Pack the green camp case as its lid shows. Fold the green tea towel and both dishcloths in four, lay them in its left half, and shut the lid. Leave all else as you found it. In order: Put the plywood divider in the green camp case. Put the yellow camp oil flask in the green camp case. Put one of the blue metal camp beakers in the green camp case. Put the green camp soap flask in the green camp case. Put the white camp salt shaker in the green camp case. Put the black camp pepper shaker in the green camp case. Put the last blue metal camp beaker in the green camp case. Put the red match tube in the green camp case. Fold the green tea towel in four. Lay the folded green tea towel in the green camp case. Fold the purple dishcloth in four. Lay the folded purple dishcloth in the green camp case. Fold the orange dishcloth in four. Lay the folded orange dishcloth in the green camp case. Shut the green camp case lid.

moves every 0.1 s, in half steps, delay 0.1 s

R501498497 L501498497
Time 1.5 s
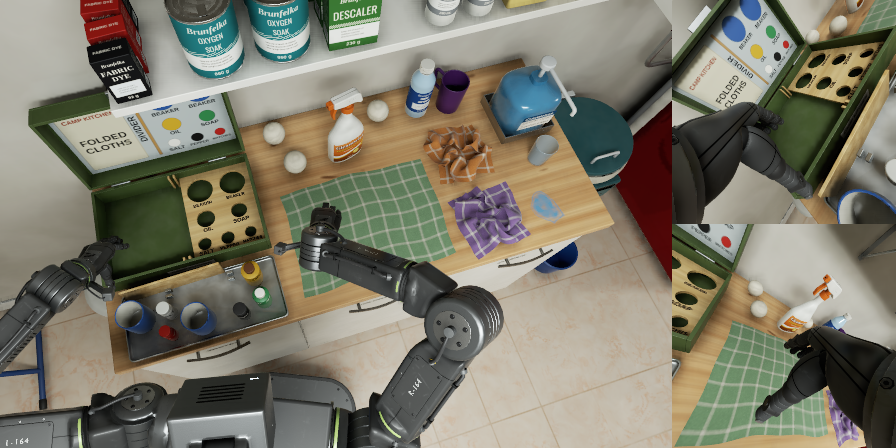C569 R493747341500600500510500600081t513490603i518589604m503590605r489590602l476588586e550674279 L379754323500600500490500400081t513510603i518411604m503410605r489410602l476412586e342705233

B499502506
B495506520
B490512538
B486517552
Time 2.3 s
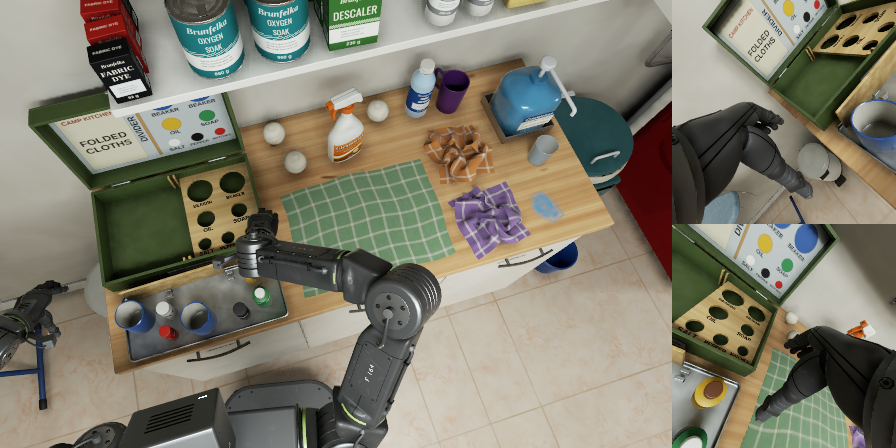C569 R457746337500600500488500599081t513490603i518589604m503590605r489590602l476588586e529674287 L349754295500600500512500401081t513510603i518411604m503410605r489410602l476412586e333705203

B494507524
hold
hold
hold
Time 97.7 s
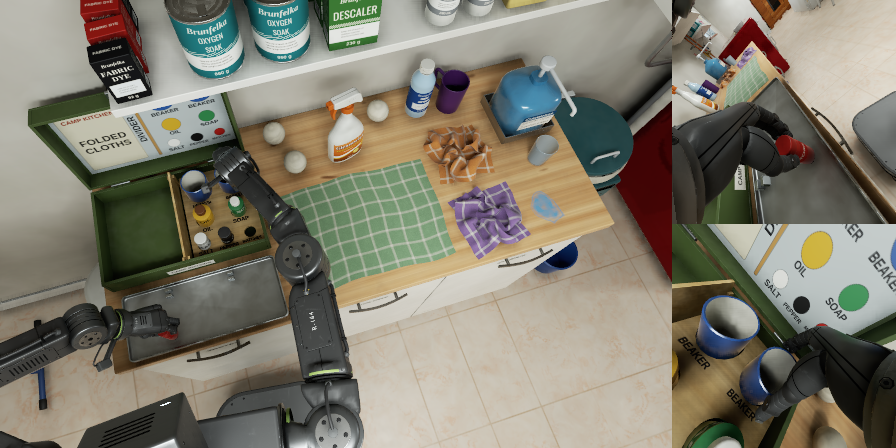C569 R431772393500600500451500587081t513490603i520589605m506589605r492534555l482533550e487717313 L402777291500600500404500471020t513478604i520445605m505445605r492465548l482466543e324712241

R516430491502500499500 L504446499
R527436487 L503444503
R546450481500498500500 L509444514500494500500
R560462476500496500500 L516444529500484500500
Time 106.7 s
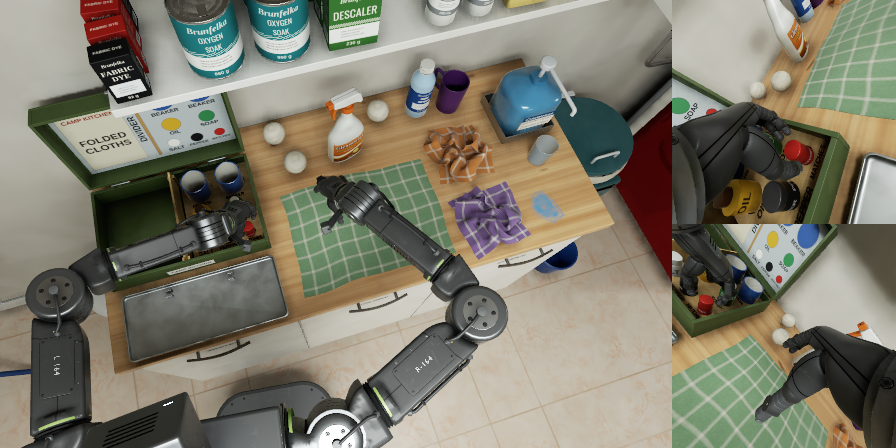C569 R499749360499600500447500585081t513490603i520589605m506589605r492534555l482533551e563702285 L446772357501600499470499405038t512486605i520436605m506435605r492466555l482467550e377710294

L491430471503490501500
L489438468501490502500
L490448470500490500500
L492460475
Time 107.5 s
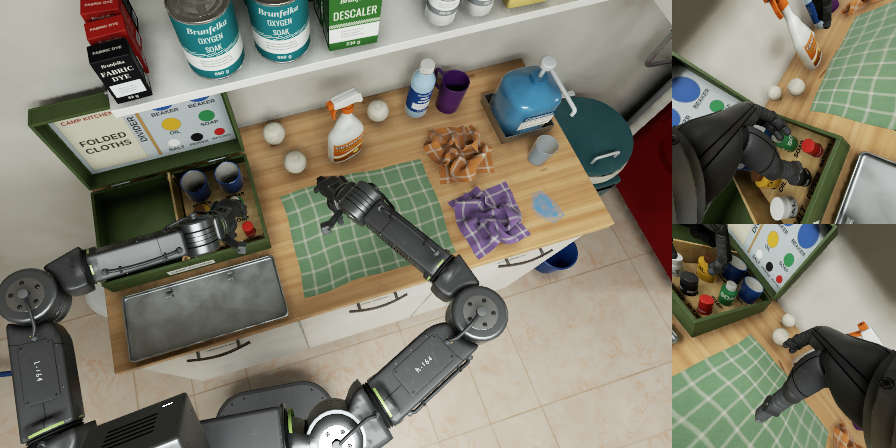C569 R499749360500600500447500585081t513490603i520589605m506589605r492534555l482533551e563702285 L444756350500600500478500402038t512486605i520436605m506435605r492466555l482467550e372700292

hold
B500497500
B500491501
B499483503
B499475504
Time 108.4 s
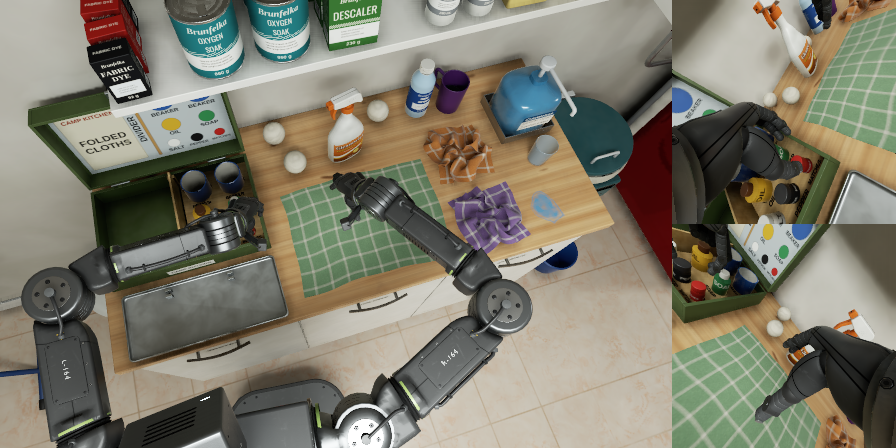C569 R510749363500600500446500584081t513490603i520589605m506589605r492534555l482533551e576702289 L456756352500600500479500402038t512486605i520436605m506435605r492466555l482467550e385700293

B498447508
B498442509
B498439509
B498437509
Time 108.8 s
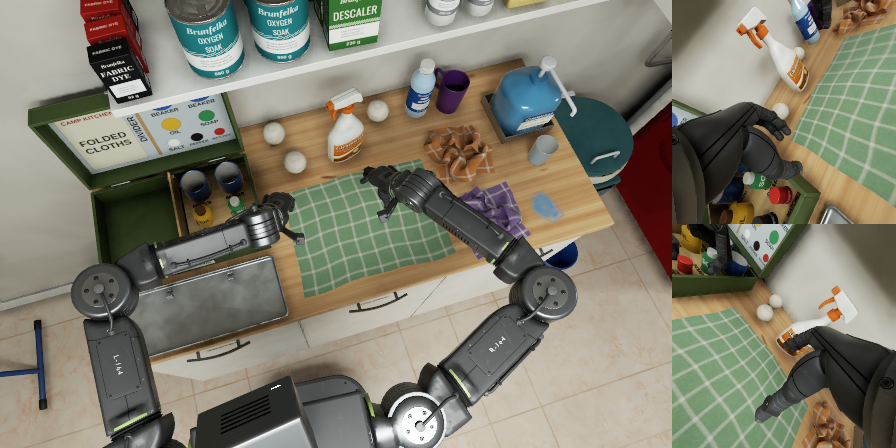C569 R529749367500600500444500583081t513490603i520589605m506589605r492534555l482533551e596702295 L475756355500600500481500402038t512486605i520436605m506435605r492466555l482467550e406700294

B498437509
B498436510
B498437510
B498438509
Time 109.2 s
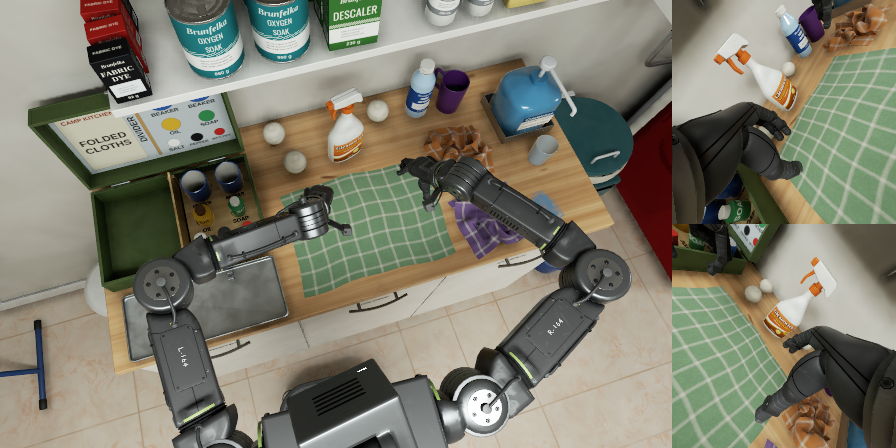C569 R552749373500600500442500581081t513490603i520589605m506589605r492534555l482533551e620702303 L498756360500600500484500401038t512486605i520436605m506435605r492466555l482467550e430700297

B498441508
B498444508
B498449508
B498454507
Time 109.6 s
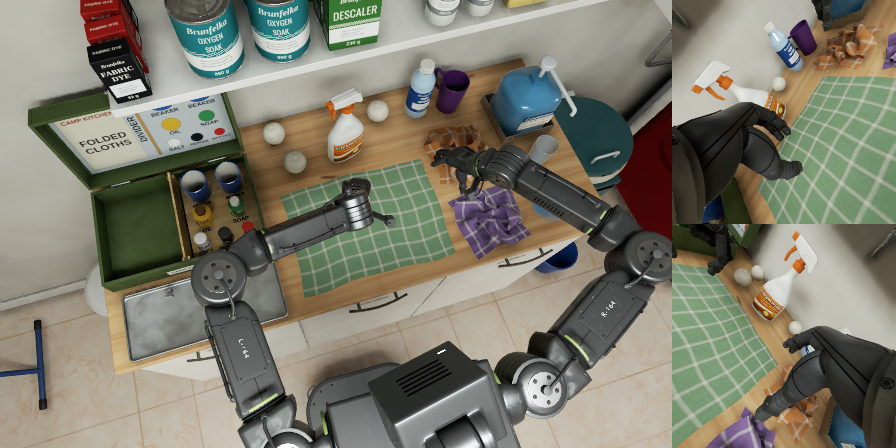C569 R573749380500600500439500580081t513490603i520589605m506589605r492534555l482533551e643702311 L520756364499600500487500401038t512486605i520436605m506435605r492466555l482467550e453700300

B498459506
B499465505
B499472504
B499480503
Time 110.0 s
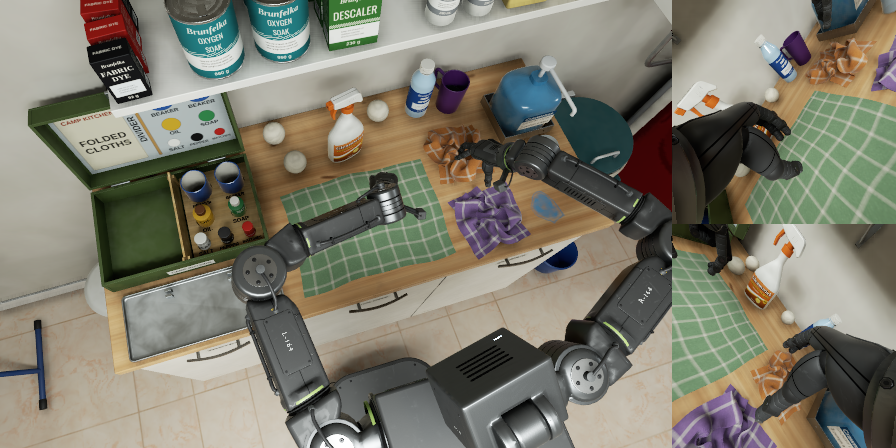C569 R588749384500600500438500578081t513490603i520589605m506589605r492534555l482533551e659702317 L535756368499600500489500401038t512486605i520436605m506435605r492466555l482467550e469700302

B499487502
hold
hold
hold
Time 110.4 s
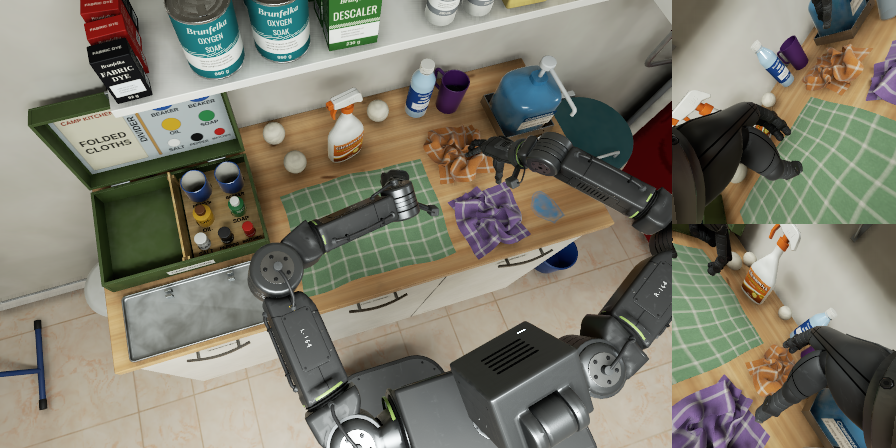C569 R593749386500600500437500578081t513490603i520589605m506589605r492534555l482533551e664702319 L540756369499600500489500401038t512486605i520436605m506435605r492466555l482467550e474700303

hold
hold
hold
hold
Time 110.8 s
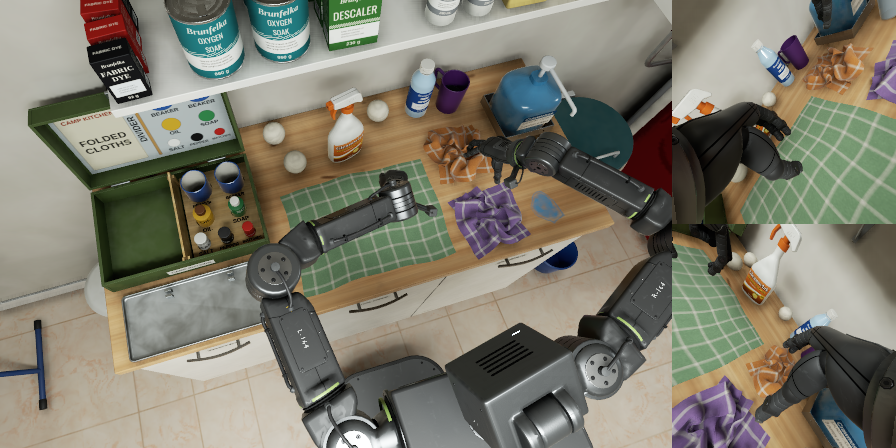C569 R592749386500600500437500578081t513490603i520589605m506589605r492534555l482533551e664702319 L539756369500600500489500401038t512486605i520436605m506435605r492466555l482467550e474700303

hold
hold
R489506504500502500500t500504501i500495501m500495500 L479502499500498500500t500499500i499501500
R479514513500506500500t500510501i500489501m500490500 L459506503500496500500t501493499i499504499m500503499r500500499l500500499
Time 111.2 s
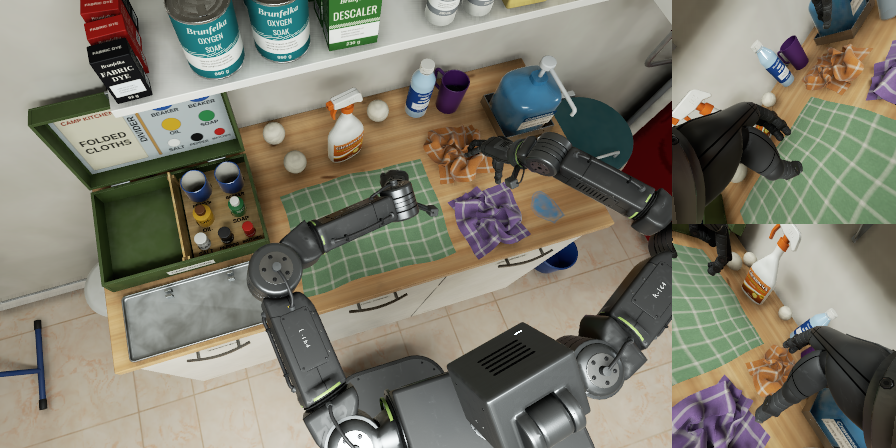C569 R592749386500600500438500578081t513490603i520589605m506589605r492534555l482533551e664702319 L539756369500600500489500401038t512486605i520436605m506435605r492466555l482467550e474700303

R465522522500508500500t500511501i500489500m500488500 L434510505500494500500t500498500i500502500m500502500r500501500l501500500
R457528529500510500500t500513500i500493499m500488500 L418512508500492500500t500495500i500503500m500502500l501500500
R452530533502512499500t500511500i500493499m500488500 L408514507500490500500t501489498i500506499m499505499r500500498l500500498
R452532533502512499500t500511500i500489500m500488500 L404514508500490500500t500501500i500499500m500501500r499500500l499500500e457506472
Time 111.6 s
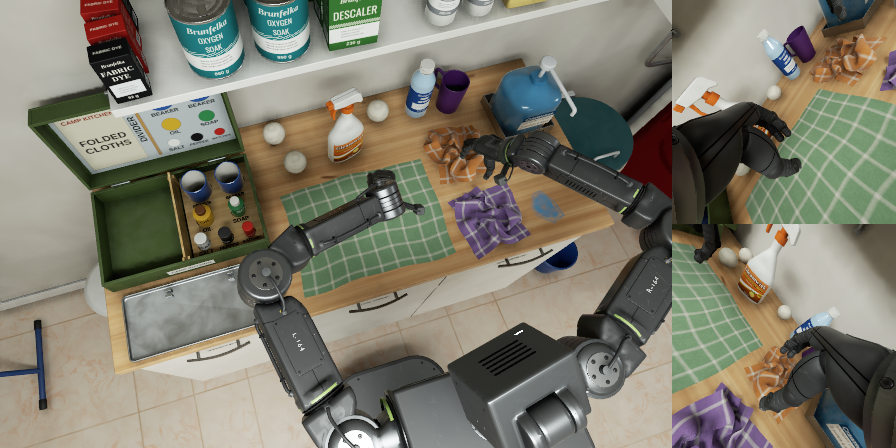C569 R588753390500600500441500581062t513502605i520576605m506577605r492534555l482533551e660702324 L530758370500600500492500400032t513482604i520439605m506437605r492466555l483467550e469702300

R452532533502514499500t500511500i500488500m500489500 L406514508500490500500r500500501l500500501
R452532533500512500500t500504500i500499500m500499500l500500499 L406512510500490500500
R452532533500512500500t500510499i500497500m500496499r500500499l500500498 L406512510500492500500i500499500
R452534533502512499500t500501500i500497500m500498500r500500501l501500500 L406514508500492500500
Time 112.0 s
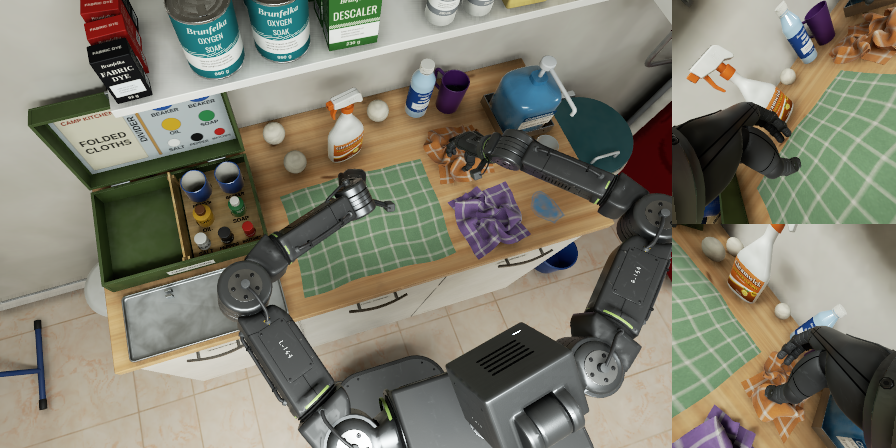C569 R579759396500600500447500585038t513514605i520565605m506564605r492534555l482533550e651704330 L513760372500600500498500400031t513482604i520438605m506438605r492467556l482467550e461703295

R454536532502512499500t500503499m500496499r500499500e440510530 L406514508500490500500
R457538531502512499500t501510498i499492499m500493499r500500498l500501499 L406514508500490500500e473510475
R461542528502512499500t500499500i500499500m500499500r499500500l500501500 L406514510500490500500e479506480
R463546527503512501500t500497501m500501501r500500501 L409518511502490499500
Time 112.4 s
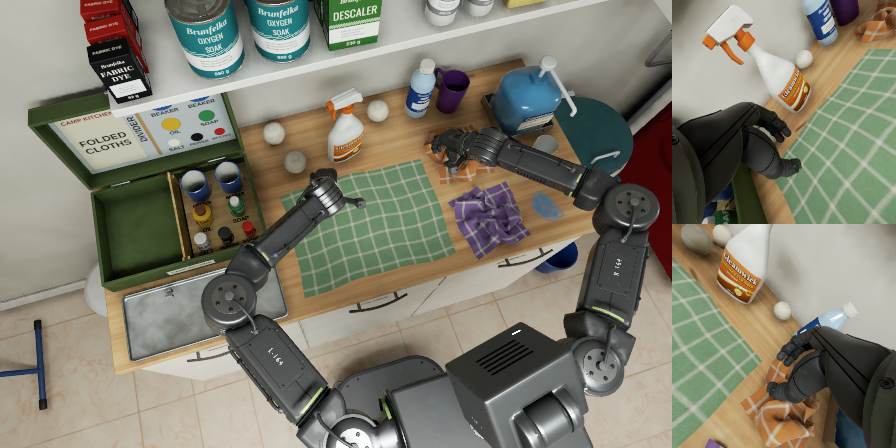C569 R571765402500600499454501589029t513519604i520561605m506561605r492534555l482533550e640706336 L497763374500600500504500400032t513483604i520438605m506438605r492466556l483467550e455705289

R466550524503510501500m500503501l500500501 L414530514502488499500
R468552523500510500500 L418542514501486502500
R475552519500508500500 L428552517501484502500
R480550515500506500500 L435558519501484502500
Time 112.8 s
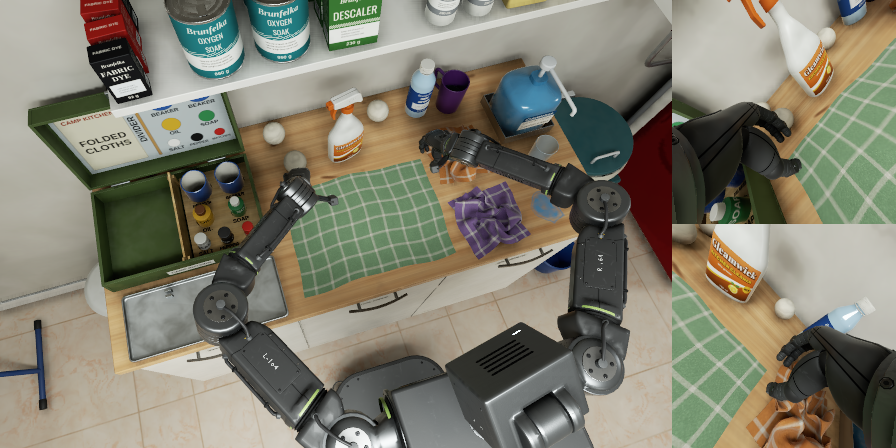C569 R565774407500600500459500591032t513517605i520562605m506561605r492534556l482533550e631710339 L481768377501600500511500401032t513483604i520438605m506438605r492466556l483467550e452708286

R489544510502504499500 L445562518500486500500
R493540504 L458562514500488500500
R498536501 L473558507e518528517
R501536497 L488552502
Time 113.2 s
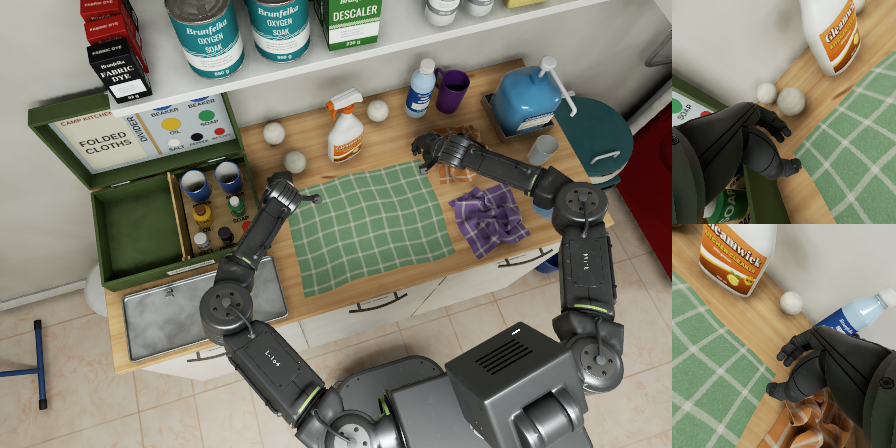C569 R562783410500600500462501593033t513517605i520562605m506562605r492534556l482533550e625715341 L471779381501600500519499402032t513483604i520438605m506438605r492466556l483467550e453714288

R501532497 L496546499
R501530496 L499542498
R501522496 L501532497
R501516496 L501522497
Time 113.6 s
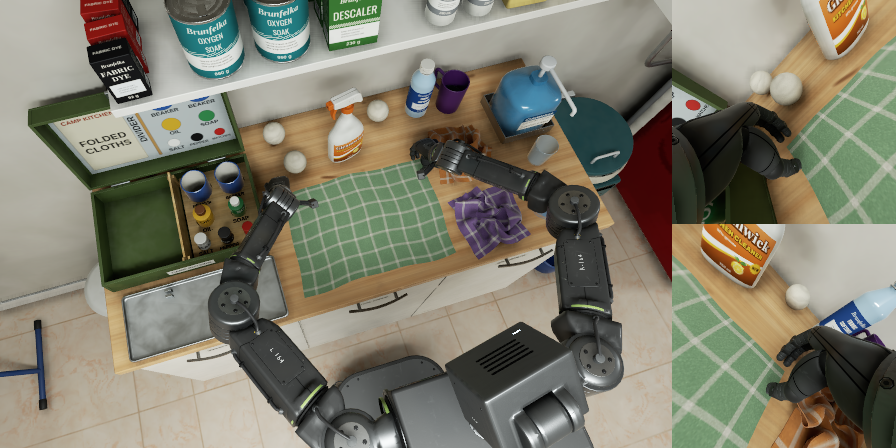C569 R562789410501600500462500593033t513517605i520562605m506562605r492534556l482533550e623719340 L469788381500600500521500402032t513483604i520438605m506438605r492466556l483467550e455718289

hold
L501504497
hold
hold
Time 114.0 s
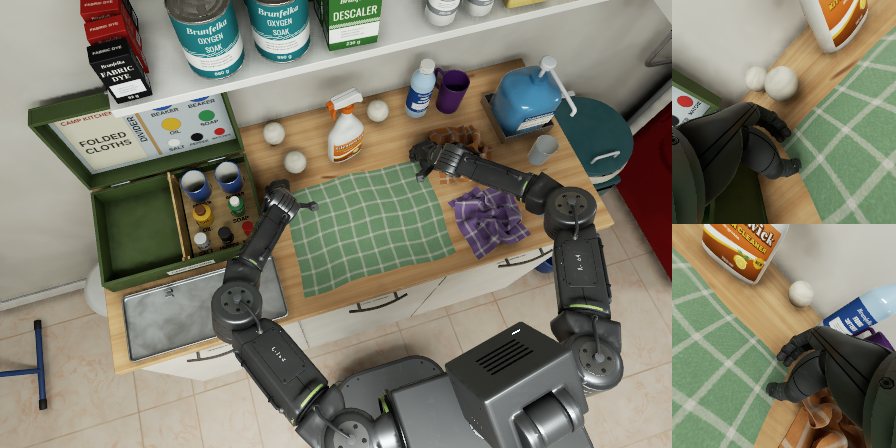C569 R562791410501600500462500593033t513517605i520562605m506562605r492534556l482533550e623720340 L469791381500600500521500402032t513483604i520438605m506438605r492466556l483467550e456720290

hold
hold
hold
R501498497 L503498497
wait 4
R501500497 L501500497
R501502497 L501502497
R501504497 L501504497
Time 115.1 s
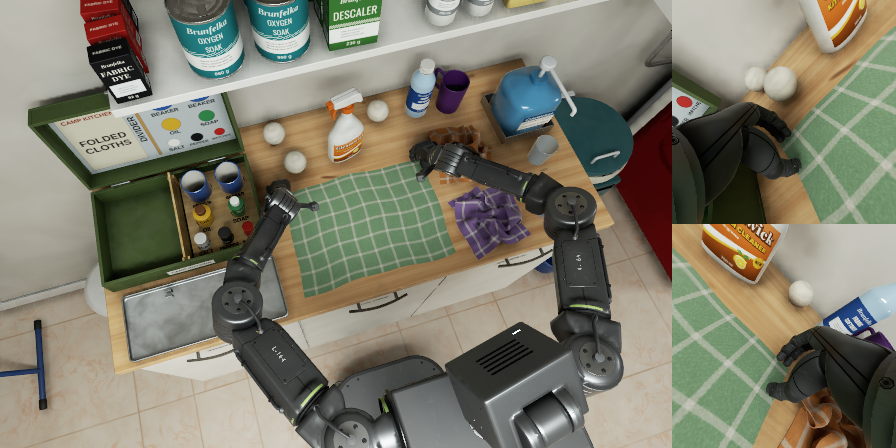C569 R562791410501600500462500593033t513517605i520562605m506562605r492534556l482533550e623720340 L469791381500600500521500402032t513483604i520438605m506438605r492466556l483467550e456720290

R501506497 L501504497
R501506497 L501504497
R501506497 L501504496
R501504497 L501504496
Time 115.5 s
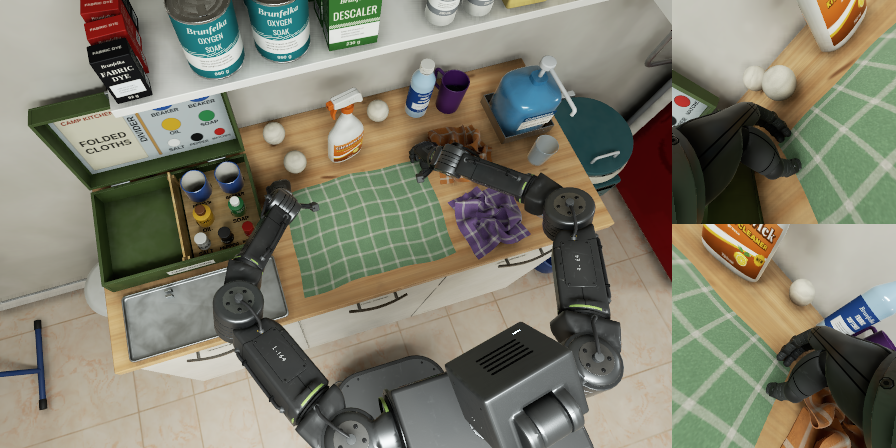C569 R562792410501600500462500593033t513517605i520562605m506562605r492534556l482533550e623721340 L469792381500600500521500402032t513483604i520438605m506438605r492466556l483467550e457720290

R501504496 L501504496
L499504498
hold
Rt499500500
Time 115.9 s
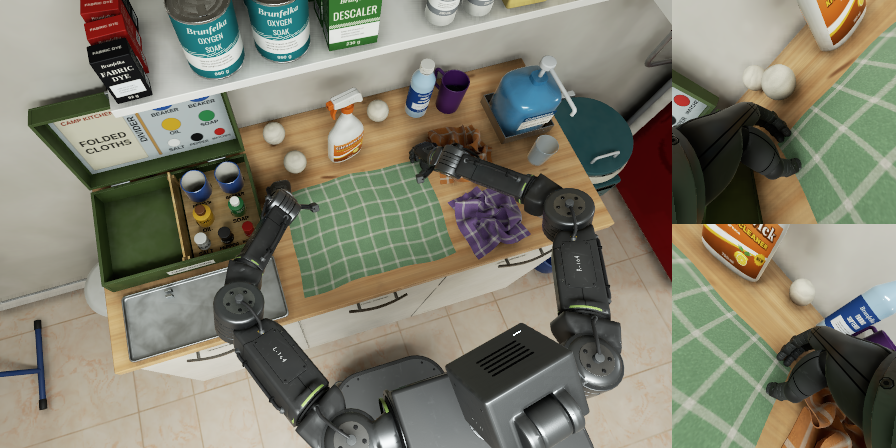C569 R562793410500600500462500593033t513517605i520562605m506562605r492534556l482533550e622721340 L469793381500600500521500402032t513483604i520438605m506438605r492466556l483467550e457721290

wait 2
R501504497t500505500i500494500m500495500 Lt500495500i500504500m500504500
R501506497
Rt500505500i500494500m500495500 L501504497i500504500m500504500
Rt500505500i500494500m500495500 Lt500496500i500504500m500504500
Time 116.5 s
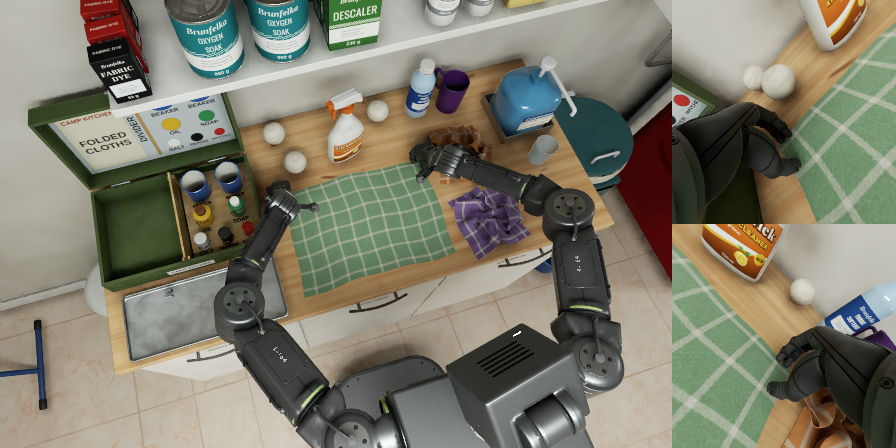C569 R562793410500600500462500593027t513519605i520559606m506558605r492534556l482533550e622721340 L469793381500600500521500402028t513481604i520441605m506441605r492466556l483467550e457721290

R501504497t500505500i500494500m500495500 Lt500496500i500504500m500504500
Rt500506500i500493500m500495500 Lt500496500i500504500m500504500
Rt500506500i500492500m500494500 Lt500495500i500505500m500504500
R499506498t500507499i499492499m500495500 L499506498t500494500i500505500m500504500
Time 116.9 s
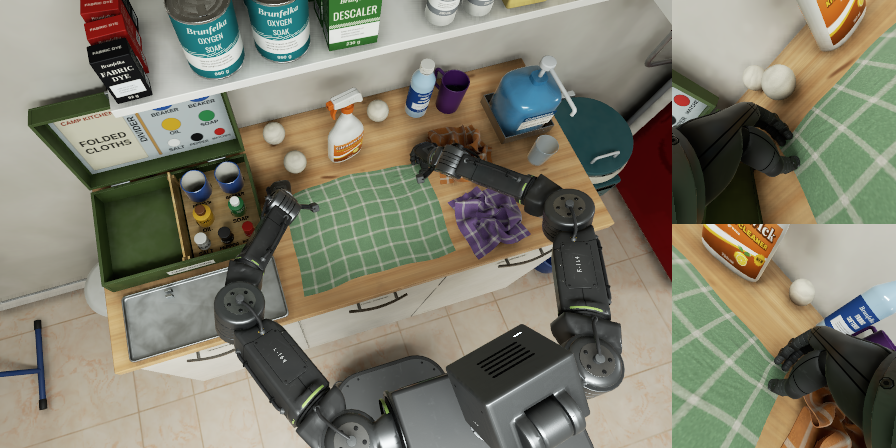C569 R562792410500600500462500593019t513523605i520554606m506553605r492534556l482533550e622721340 L469793381500600500521500402022t513479605i520444605m506446605r492466556l483467550e457721290

Rt500508499i499491499m500494500 Li500506500m500504501
Rt500507500i499491499m500494500 L499504498t500493499i499507499m500505500
Rt500505500i500492499m500494500 Lt500498499i499503499m500505500
R503504495t500505500i500492498m500494500 Lm500506499
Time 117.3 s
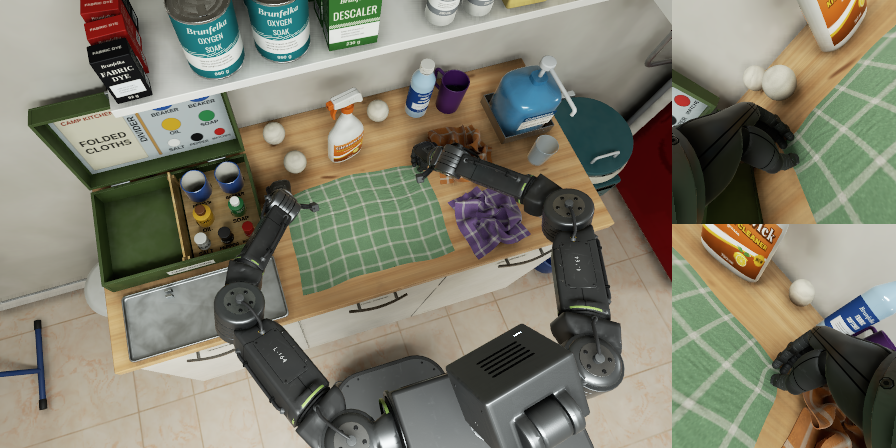C569 R562792410500600500462500593004t513530605i520547606m506546606r492534556l482533550e622721340 L469792382500600500521500402014t513475605i521447606m506451606r492466556l483467550e457721290

R503504495t500507500m500494500 L501504496m500505500
Rt500507499 Lm500505500
Rt499509499i499498499 Lm500505500
Rt501517494i497493497m498492496r500500499l500500499 Lm500505500
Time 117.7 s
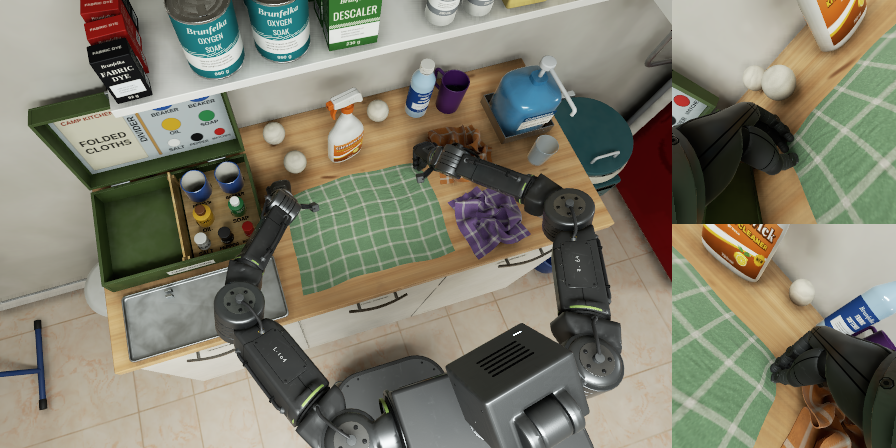C569 R562792410500600500462500593000t513533606i521540605m506540606r492534556l482533550e622721340 L469793381500600500521500402011t513475604i520448605m506457605r492466556l483467550e457721290

Rt503530485i494487493m497487491r500500497l500500498 Lt501492498i499504499m499503498r500500499l500500499
Rt506540476i492482490m497482487 L501506497t502478492i498511496m498508494r500500498l500500498
Rt505536478l501500498 Lt504467485i497517494m498513491r500500497
Rt505530481i492484491m498489492r500500498l501501498 L501502496t504472485i498514494m498512492l500500498
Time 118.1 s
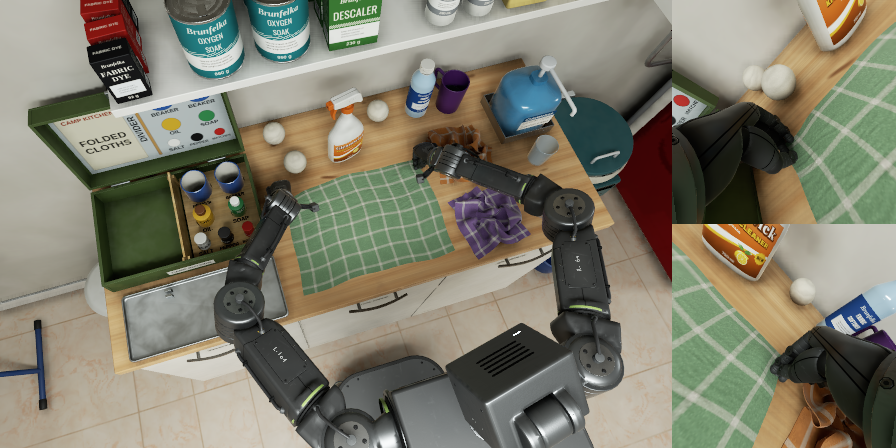C569 R562793410501600500462500593000t513544603i520538604m504533602r492534553l482533548e622721340 L469793381500600500521500402000t513468602i519452604m505462603r492466555l482467549e457721290

Rt505527482r500500498 L501500496i499512495r500500497l501500498
R501498497r500500498l500500498 L501498497t499511505i502497502m501493506r500500502l500500502
Rr500500498l500500498 Lt499508506i500500502
Rr500500498 Lt499507505i498501502
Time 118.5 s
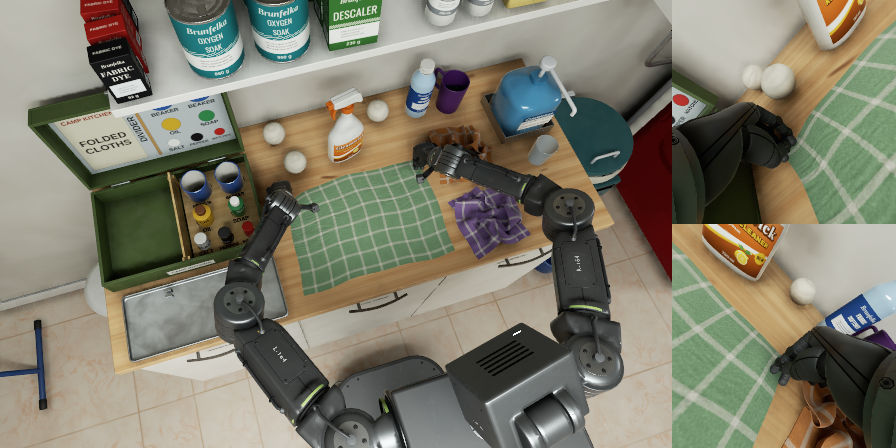C569 R562793410501600500462500593000t513547602i520538604m504531601r492534551l482534546e622721340 L469793381500600500521500402000t514458599i522457603m504469600r492467553l483467548e457721290

Rr500500498l500500498 Lt498502503i499503501m501495504
Rr500501498 Lt498501502i499505499
R499500498l500501498 Lt498500501i500506498
Rl500501499 Lt499496499i499506498m500498501
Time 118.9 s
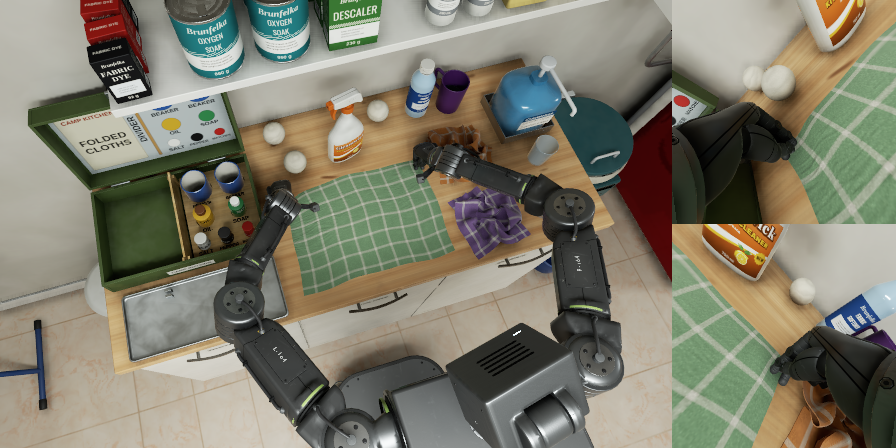C569 R562793410501600500462500593000t513547602i521538604m504531601r492534549l482534544e622721340 L469792381500600500521500402000t514461604i521456606m505467603r492466555l482467550e457721290

Rr499501499 Lt500485492i496511495m499504497r500499499l500500498
Lt502474484i493517492m498509493r500500497
Rr500501499 Lt504470479i493520490m498511491l501500498
R501494496r500501499 L501498496t504473481m498509493r500500498l501500498
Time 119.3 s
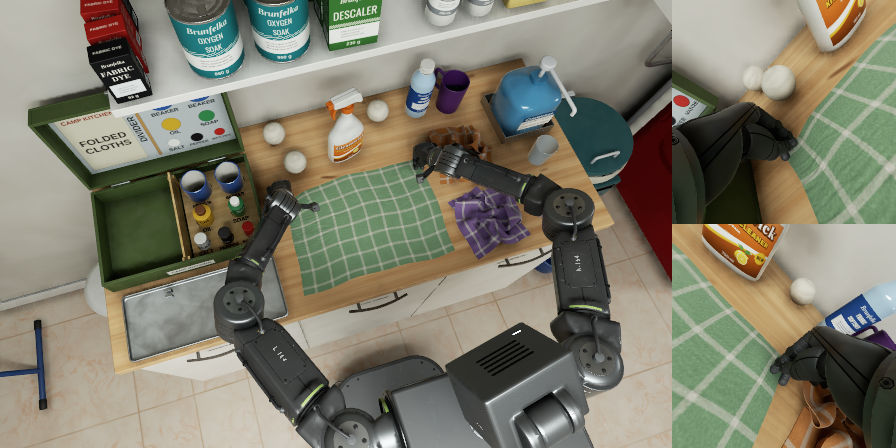C569 R562793410501600500462500593000t513547602i521538604m504531601r491535547l482535543e622721340 L469793382500600500521500402000t513456602i521458605m504468601r492466554l482467549e457721290

R499490492500502500500 L502492493500498500500t505475483i494517491r500500498
R501482489503504501500 L503486489503496501500m499507495r500500498l500500498
R502478487503504501500 L506480487r500500498l500500498
R502478487503504501500 L506478487503496501500r500500498
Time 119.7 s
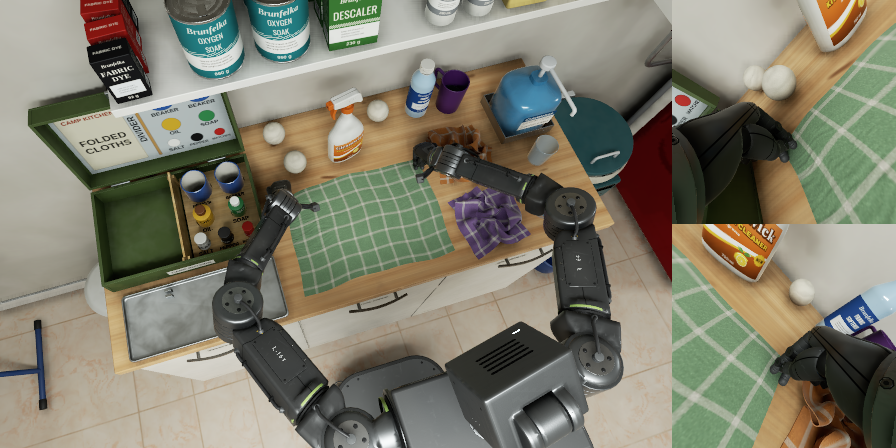C569 R562792409500600500463500593000t513547602i521538604m504531601r492536547l482535543e623720340 L469792381500600500522500402000t513454601i520460605m504470600r492466551l483467547e456720289

R500480487 L506480487r499500498l500500498
R501484491500504500500t500490503i499504501m501511505r500499503l500499502 L503484491t501500500i499503499m501493503r499500498
R502488493t499490503i500504500m501511504r500499505l501498504 L502488493500498500500t501503502i500502500m500491504r500499498l500499498
R500492494t499491503m500510503r500499506l501498505 Lt501505503i500501500m500491503
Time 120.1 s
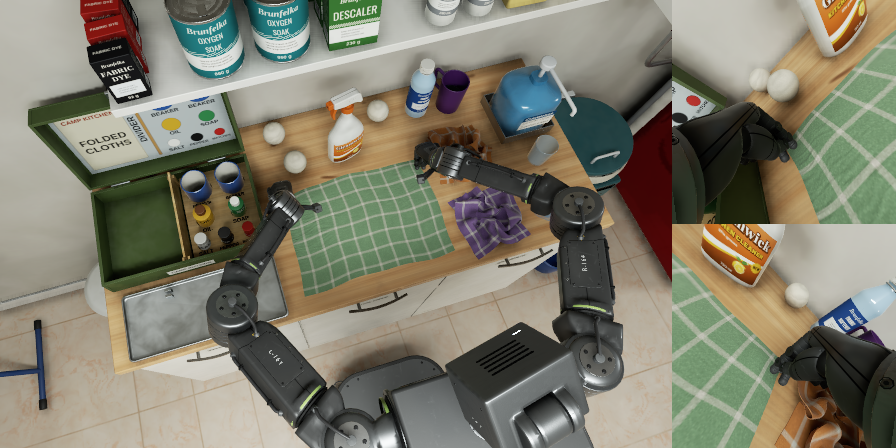C569 R562788408500600501465499594000t513546602i520539604m504533601r492535547l482535543e626719340 L470789379500600501524501403000t513454601i520459605m504469601r492467549l482467544e454719288

Rt499494502i500500499m500508503r500499505 Lt500506503i500501500m500491504r500498500l500499500
Rt499496502m500506503r500500502l500500502 Lt500507502i501500500r500500503l500500503
Rt499496501i500499500r500500499l500501500 Li500501500r500500505l500501504
Rm499505503l500501499 Lt499507502i500501500r500501505l500501504
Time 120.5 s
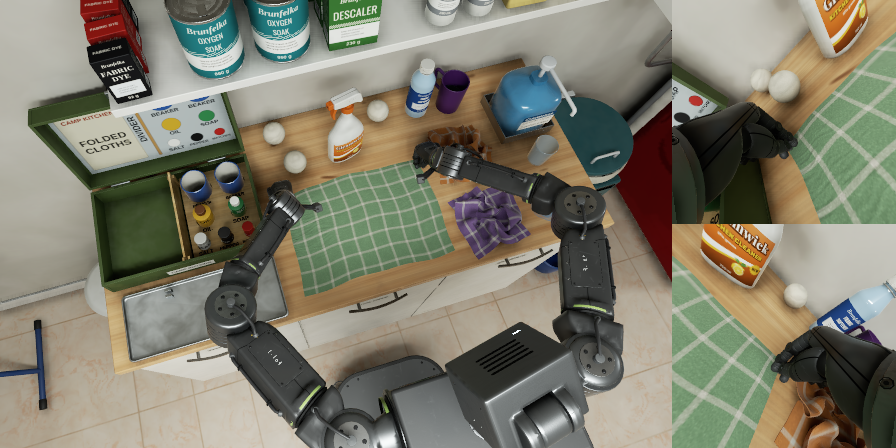C569 R562788407500600501466499594000t513545602i521541604m504535601r492534554l482533548e626718340 L470788379500600501524501403000t513457603i522457606m504465601r492465549l482466544e454718288

Rt498491502i501501500m499507504r500499500l501500500 Lt499507502r500500504l500500503
Rt498495501i500499500m499505503r500500501l500500501 Lt499508502i500499500m499494503
Rr500500499l500500499 Lt498517504i502491502m500489505r500500502l501500502
Lt498531505i502473503m499471508r500503517l501503511
